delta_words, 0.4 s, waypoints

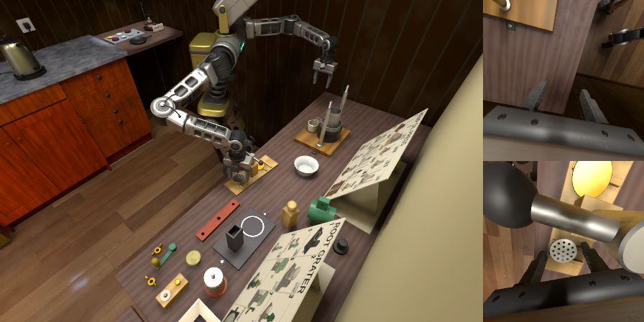R -40 814 691, 0 100 0, 95 0 -30, 66. L 416 683 1240, 0 100 1, -76 -1 65, 65. Base. Camera 846, -3 72 70, 100 4 0

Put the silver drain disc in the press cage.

R right 0 L right 0 B500500500
